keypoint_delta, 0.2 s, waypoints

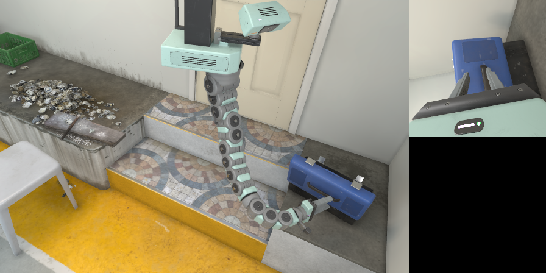R 630 1084 830, 92 -5 38, 5 100 0, 46. Base. Camera 1734, 3 64 76, 100 -4 0

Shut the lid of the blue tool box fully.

R502529511495482497501481510 B500500500
